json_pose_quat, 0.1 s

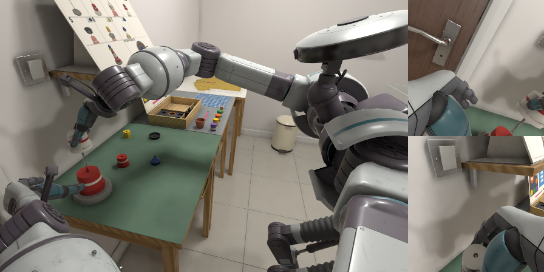R 851 151 1029, 49 28 -82, 50 -87 0, 46, tips 22 23 153, 30 88 155, 6 90 155. L 829 281 946, 16 -85 -50, -98 -18 -2, 92, tips 21 -2 153, 30 -114 155, 6 -114 154. Base. Camera 358 620 1359, 19 -85 -49, -97 -23 3
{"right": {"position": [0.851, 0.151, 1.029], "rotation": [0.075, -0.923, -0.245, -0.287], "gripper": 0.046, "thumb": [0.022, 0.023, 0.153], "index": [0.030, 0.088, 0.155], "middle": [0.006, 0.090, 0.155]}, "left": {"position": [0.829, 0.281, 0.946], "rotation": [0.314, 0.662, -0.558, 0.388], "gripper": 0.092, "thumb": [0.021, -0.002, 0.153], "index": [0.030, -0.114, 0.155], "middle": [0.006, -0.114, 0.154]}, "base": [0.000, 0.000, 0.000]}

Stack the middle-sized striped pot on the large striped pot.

{"right": {"position": [0.851, 0.151, 1.024], "gripper": 0.032, "thumb": [0.025, 0.051, 0.146], "index": [0.030, 0.071, 0.150], "middle": [0.006, 0.080, 0.152]}, "left": {"position": [0.830, 0.281, 0.946], "gripper": 0.091, "thumb": [0.021, -0.003, 0.153], "index": [0.030, -0.113, 0.155]}}
